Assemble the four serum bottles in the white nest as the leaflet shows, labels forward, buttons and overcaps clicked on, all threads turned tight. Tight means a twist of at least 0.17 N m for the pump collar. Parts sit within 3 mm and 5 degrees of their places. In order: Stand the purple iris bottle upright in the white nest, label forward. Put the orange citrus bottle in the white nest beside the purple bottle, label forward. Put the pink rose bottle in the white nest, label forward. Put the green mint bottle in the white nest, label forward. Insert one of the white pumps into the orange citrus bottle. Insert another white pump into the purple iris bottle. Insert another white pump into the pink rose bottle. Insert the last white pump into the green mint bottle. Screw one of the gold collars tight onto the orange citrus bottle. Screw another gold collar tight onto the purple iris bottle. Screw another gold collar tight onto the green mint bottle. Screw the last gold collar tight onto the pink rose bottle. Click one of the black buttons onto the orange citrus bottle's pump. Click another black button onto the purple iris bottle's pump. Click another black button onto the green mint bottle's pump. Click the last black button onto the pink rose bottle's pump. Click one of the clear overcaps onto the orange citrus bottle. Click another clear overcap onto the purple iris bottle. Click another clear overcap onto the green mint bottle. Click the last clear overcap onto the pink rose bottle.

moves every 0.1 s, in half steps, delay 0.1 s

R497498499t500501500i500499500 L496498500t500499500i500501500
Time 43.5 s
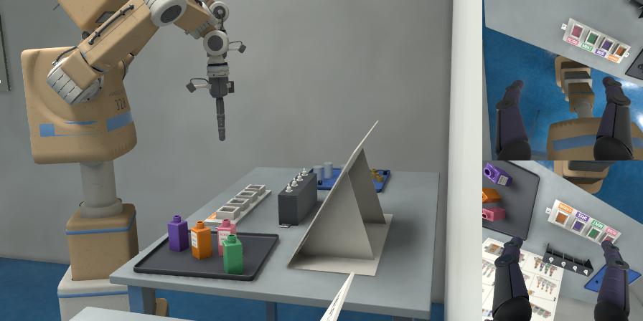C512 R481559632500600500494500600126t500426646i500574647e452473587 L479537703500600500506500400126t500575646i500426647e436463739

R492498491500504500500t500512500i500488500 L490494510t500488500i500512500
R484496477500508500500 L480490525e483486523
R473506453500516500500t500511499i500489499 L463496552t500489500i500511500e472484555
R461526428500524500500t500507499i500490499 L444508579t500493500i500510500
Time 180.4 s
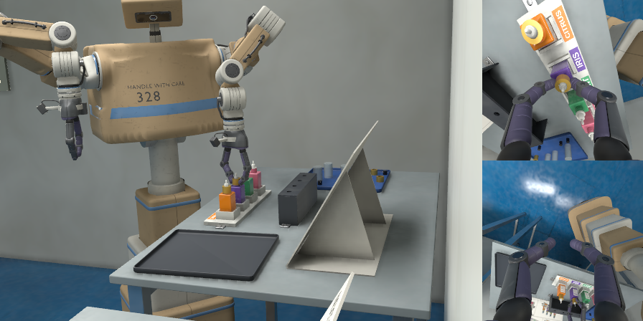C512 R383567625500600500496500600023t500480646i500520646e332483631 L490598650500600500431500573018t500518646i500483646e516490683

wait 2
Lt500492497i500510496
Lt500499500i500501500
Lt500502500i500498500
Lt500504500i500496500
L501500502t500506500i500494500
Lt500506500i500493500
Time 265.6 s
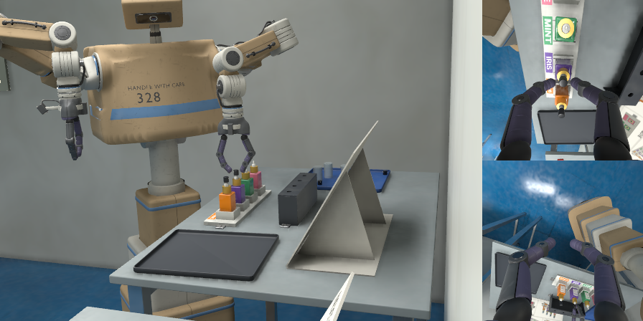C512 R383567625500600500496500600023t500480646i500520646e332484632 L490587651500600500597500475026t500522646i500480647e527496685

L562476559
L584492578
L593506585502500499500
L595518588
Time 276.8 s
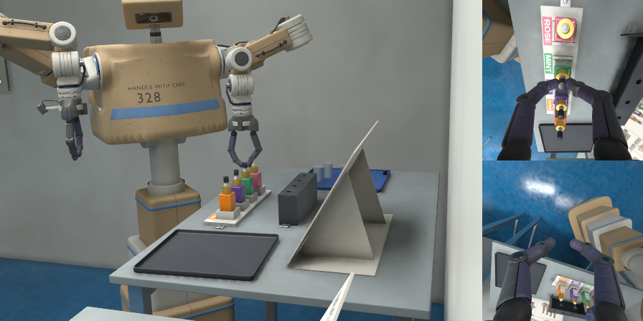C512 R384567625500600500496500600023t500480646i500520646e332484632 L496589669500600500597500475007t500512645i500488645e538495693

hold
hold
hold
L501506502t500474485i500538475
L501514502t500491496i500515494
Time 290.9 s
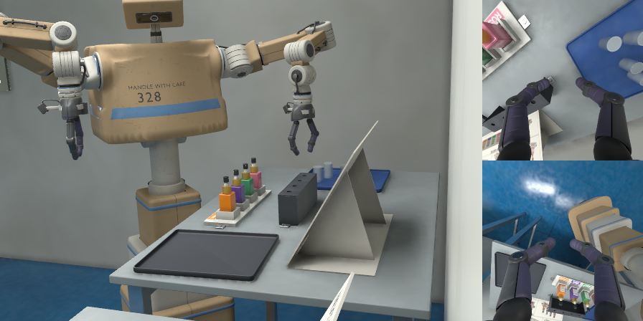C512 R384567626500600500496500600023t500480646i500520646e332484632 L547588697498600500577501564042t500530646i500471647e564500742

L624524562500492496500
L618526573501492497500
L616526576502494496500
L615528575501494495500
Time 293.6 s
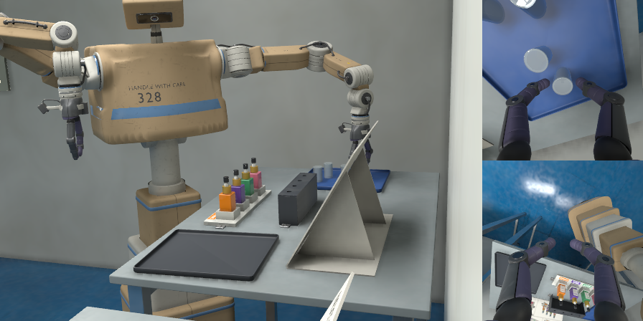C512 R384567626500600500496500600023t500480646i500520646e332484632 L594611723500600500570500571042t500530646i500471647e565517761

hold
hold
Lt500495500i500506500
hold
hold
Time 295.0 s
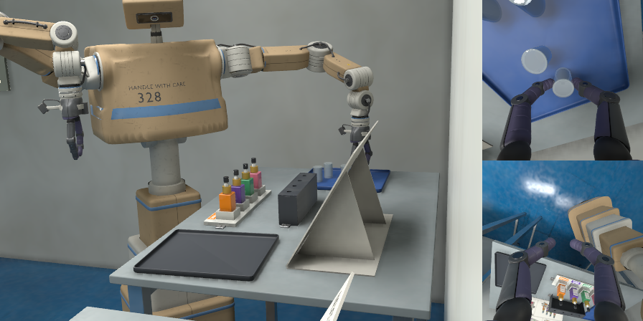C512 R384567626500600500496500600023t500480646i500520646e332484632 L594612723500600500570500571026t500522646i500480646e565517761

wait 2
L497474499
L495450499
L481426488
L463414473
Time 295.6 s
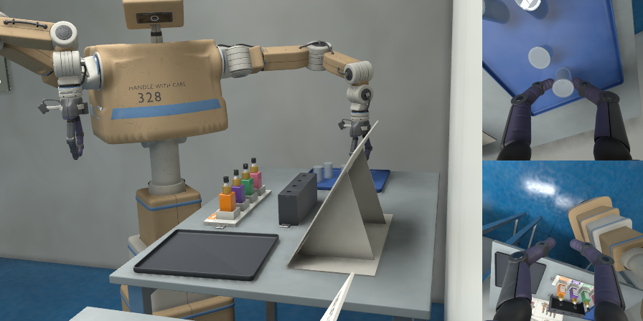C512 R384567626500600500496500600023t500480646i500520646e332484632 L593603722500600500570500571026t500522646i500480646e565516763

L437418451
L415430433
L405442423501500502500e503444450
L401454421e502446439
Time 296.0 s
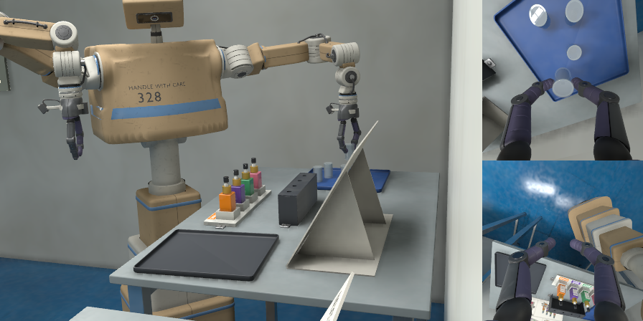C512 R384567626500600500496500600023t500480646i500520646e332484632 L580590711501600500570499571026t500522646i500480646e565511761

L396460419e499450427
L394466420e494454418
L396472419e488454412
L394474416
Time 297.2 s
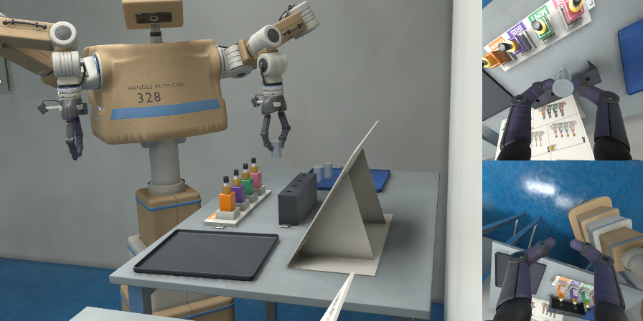C512 R384567625500600500496500600023t500480646i500520646e332484632 L517575659501600501570499571026t500522646i500480646e544486704

L398494420e407506422
L398498420e396512428
L403506424e392520438
L411510429e391526447
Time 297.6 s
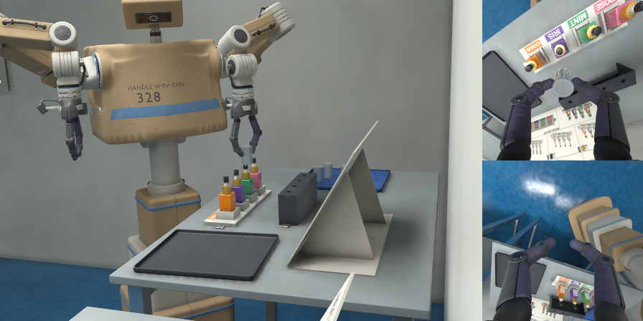C512 R383567625500600500496500600023t500480646i500520646e332484632 L495575641500600501570499571026t500522646i500480646e524487688

L435516447
L461520469
L486512487
hold
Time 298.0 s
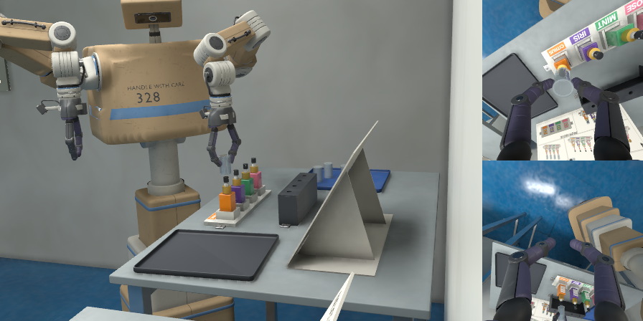C512 R383567625500600500496500600023t500480646i500520646e332483632 L482579631500600501570499571026t500522646i500480646e505493679

hold
L502498503498500501500
hold
L502500503
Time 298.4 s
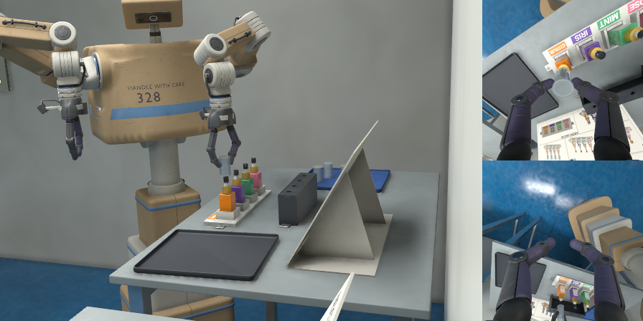C512 R383567625500600500496500600023t500480646i500520646e332484632 L482579631500600500570500571026t500522646i500480646e505493679

L503508505
L505520504
L505528504
L502532503
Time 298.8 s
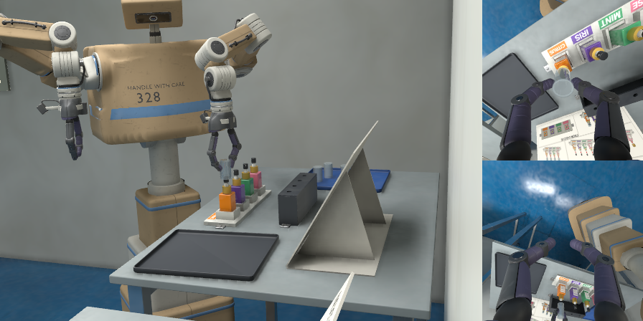C512 R383567625500600500496500600023t500480646i500520646e332484632 L483582631500600500570500571026t500522646i500480646e506495678

L500528504
L500524504
hold
L500504504
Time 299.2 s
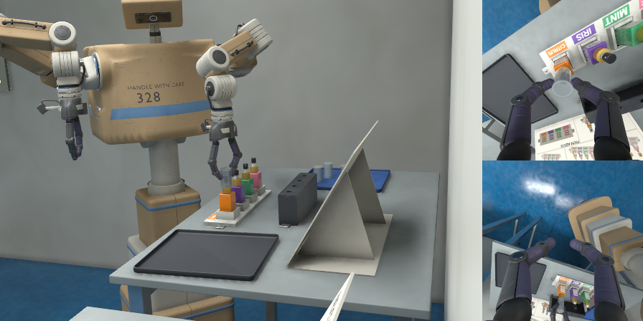C512 R383567625500600500496500600023t500480646i500520646e332484632 L483588631500600500570500571025t500521645i500479646e506499677

hold
hold
L500494504
L501486506
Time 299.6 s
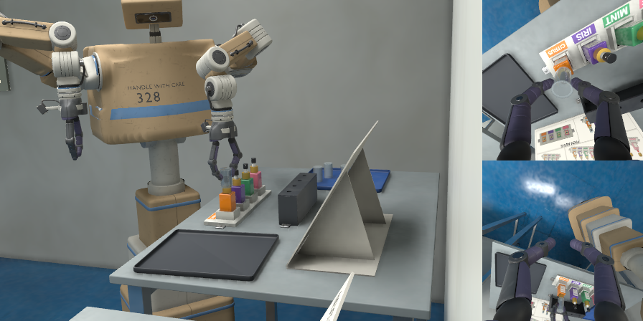C512 R383567625500600500496500600023t500480646i500520646e332484632 L483588631500600500570500571025t500521645i500479646e506499677

L500488504
L500492504
hold
hold
hold
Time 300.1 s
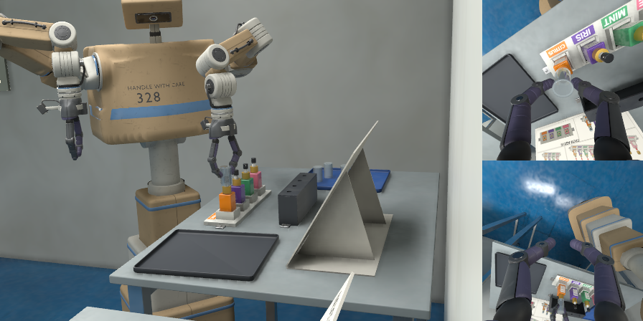C512 R383567625500600500496500600023t500480646i500520646e332484632 L483586631500600500570500571026t500522646i500480646e506498678

hold
L503498505
L504498507
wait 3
L498498504
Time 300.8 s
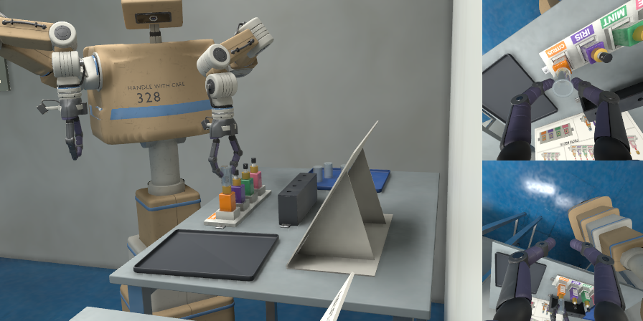C512 R383567625500600500496500600023t500480646i500520646e332484632 L483586631500600500570500571026t500522646i500480646e507498678

L498506504
L500512504
hold
hold
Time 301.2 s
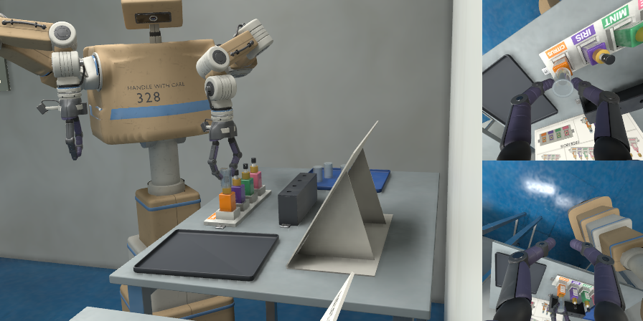C512 R383567625500600500496500600023t500480646i500520646e332484632 L483588631500600500570500571026t500522646i500480646e507499677

L500498504
hold
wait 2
L500508504t500478491i500532485
L500518504t500467482i500546470
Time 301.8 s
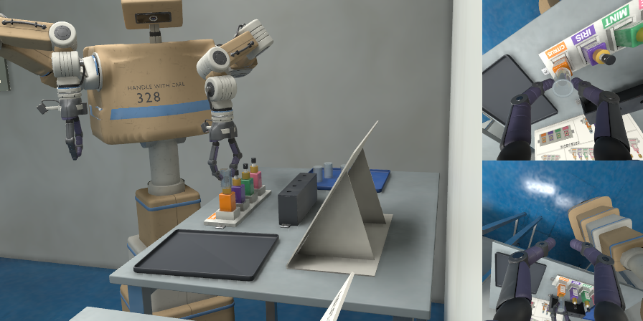C512 R383567625500600500496500600023t500480646i500520646e332484632 L483589631500600500570500571025t500522645i500480646e507499677

L501522502t500465480i500549466
L501522502t500465480
L500522504t500466481i500550465
L500526504i500549466
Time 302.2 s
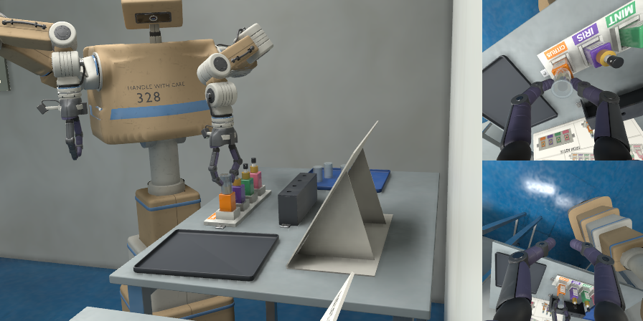C512 R383567625500600500496500600023t500480646i500520646e332484632 L483592631500600500570500571024t500520644i500480646e507502677

L502526503
hold
Li500548468
hold
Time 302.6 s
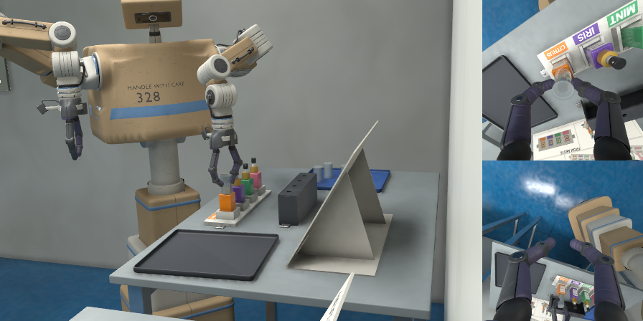C512 R383567626500600500496500600023t500480646i500520646e332484631 L483593631500600500570500571024t500521644i500481644e506503676

L501518506
L501508506
L501496506
L501486506
L501478506
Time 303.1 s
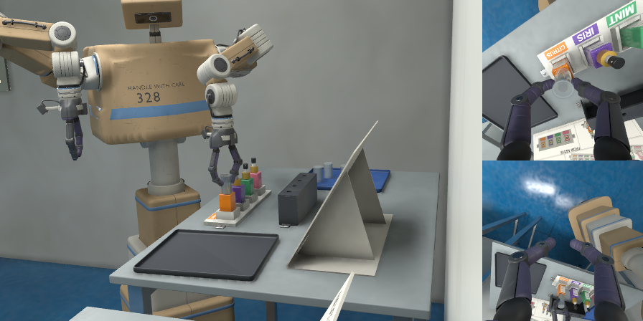C512 R384567625500600500496500600023t500480646i500520646e332484631 L483592631500600500570500571024t500521645i500481645e507502677

L500480504
L500488504
hold
hold
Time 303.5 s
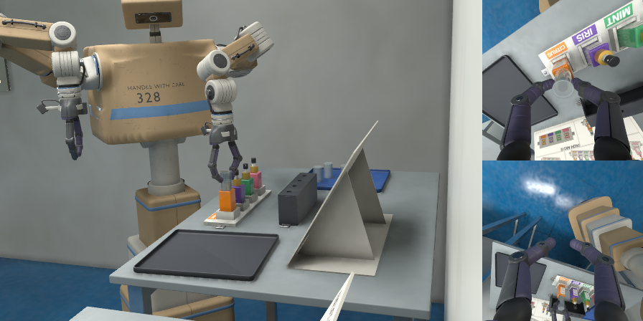C512 R383567625500600500496500600023t500480646i500520646e332484632 L483590631500600500570500571024t500521645i500481645e507501677

L502506503t500472487i500539478
L501514506t500490497i500515495
L501512506t500501500i500499500
Lt500503500i500497500
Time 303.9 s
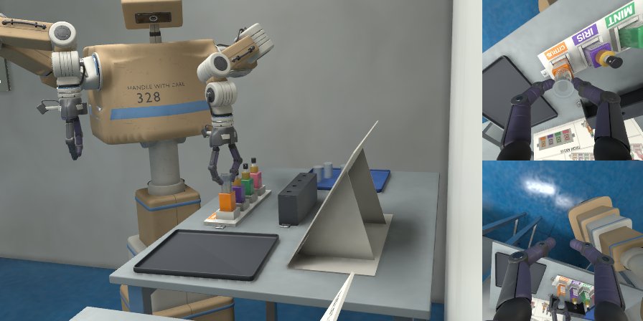C512 R383567625500600500496500600023t500480646i500520646e332484632 L483592631500600500570500571025t500522645i500480645e507502677

Lt500505500i500496500
L500496504t500507500i500492500
L501482502t500506501i500492501e492486502
L501464502t500503501i500494501
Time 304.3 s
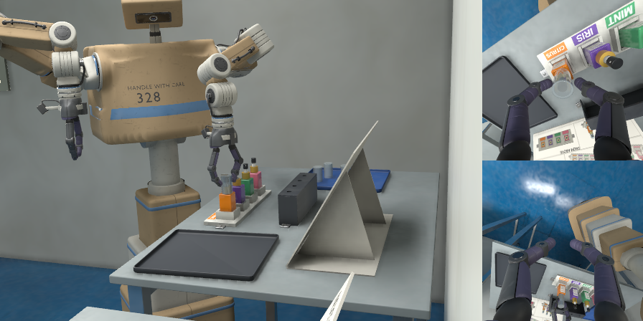C512 R383567625500600500496500600023t500480646i500520646e332484632 L483592631500600500570500571038t500529645i500474646e507502677

L500444504
L500432504
L500442504
L500458504
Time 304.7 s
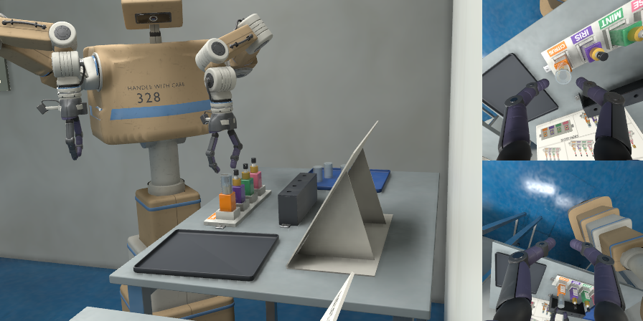C512 R383567625500600500496500600023t500480646i500520646e332484632 L483581631500600500570500571044t500530646i500470647e507495678

L502478503
hold
hold
L500498504
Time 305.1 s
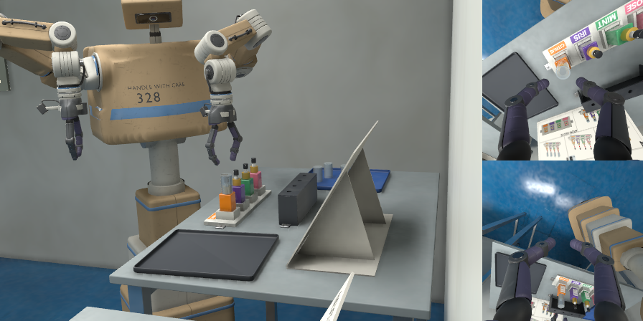C512 R384567625500600500496500600023t500480646i500520646e332484632 L483577631500600500570500571044t500530646i500470647e506492679

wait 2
B498498505
B493494519
B486489537
B483485547
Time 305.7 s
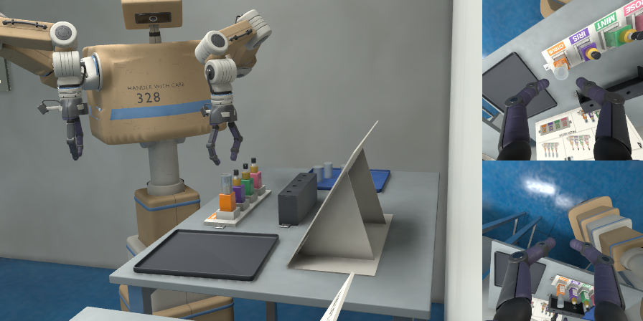C512 R385567625500600500494500600023t500480646i500520646e332484630 L484577633500600500568500573044t500530646i500470647e505492682

B483485546
B488490532
hold
L507500500500500500500
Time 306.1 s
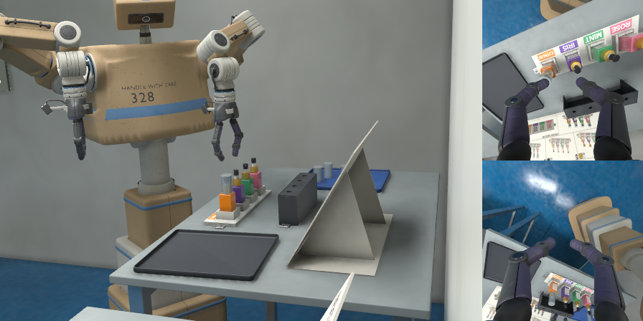C512 R388567624500600500482500598023t500480646i500520646e336484623 L485577644500600500559500581044t500530646i500470647e502492695

hold
L499496505
hold
hold
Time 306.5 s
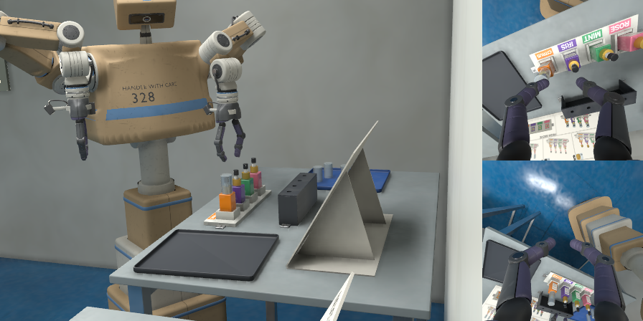C512 R389567624500600500482500598023t500480646i500520646e337484622 L486577644500600500559500581044t500530646i500470647e502492695

hold
hold
L516492521500504500500t500498500i500502500
L533488541500510500500t500494499i500508499
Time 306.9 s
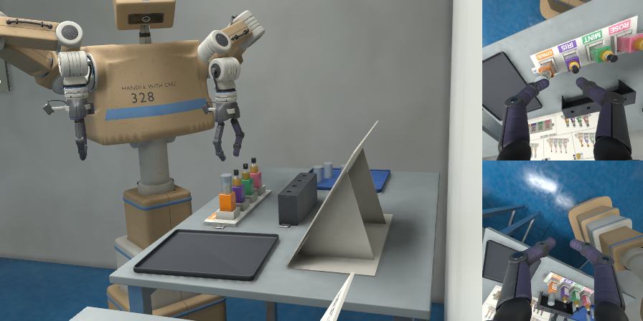C512 R389567624500600500482500598023t500480646i500520646e337484622 L486577644500600500559500581044t500530646i500470647e503491696

L558496568500516500500t500499500i500501500
L576508588500520500500t500501500
L590518603500524500500
L591522605501524502500e590498580
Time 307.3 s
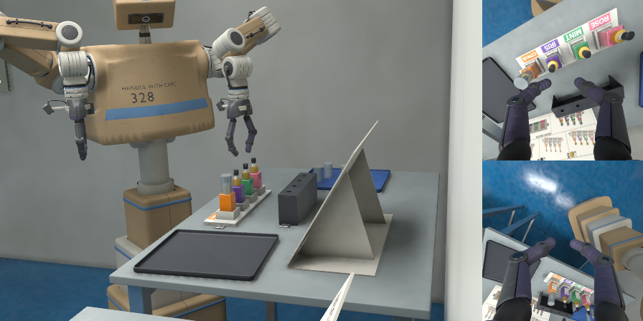C512 R389567624500600500482500598023t500480646i500520646e337484622 L499577659500600499569500573039t500528646i500472646e523489709

L591524605503524501500
L588524604502526499500
L590528603502526499500
L589530601502524499500
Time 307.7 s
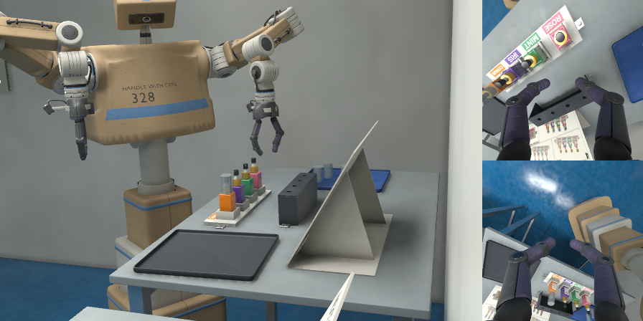C512 R389567624500600500482500598023t500480646i500520646e336484622 L518583680500600499581500559041t500529646i500471646e540491728

L590532603502524499500e548520599
L589532601500524500500e542532605
L588532600500524500500e535544605
L589536601502524499500
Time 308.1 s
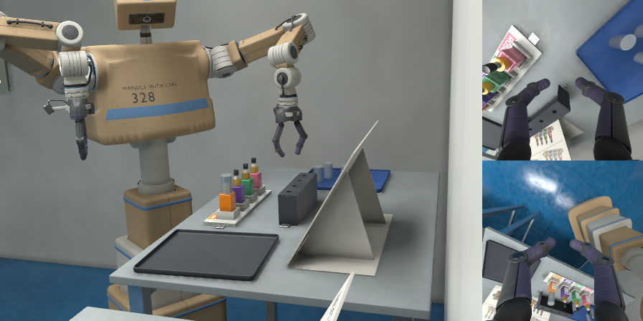C512 R389567624500600500482500598023t500480646i500520646e336484622 L537590701499600499590501544041t500529646i500471646e549498752

L584538597502524499500e514546591
L577536589502524499500e507548584
L560532572501518497500
L538524545501512497500
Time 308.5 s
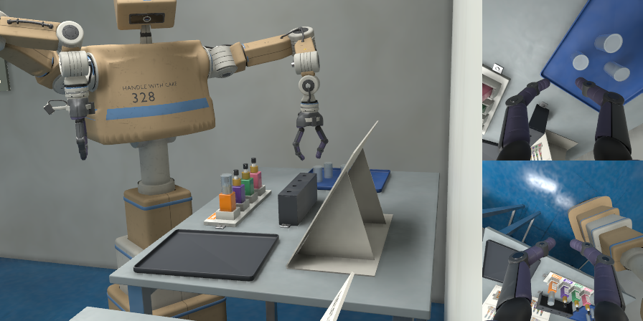C512 R389567624500600500482500598023t500480646i500520646e337484622 L554598721498600500596502528041t500529646i500471646e551507770

L519514521
hold
hold
L497496502
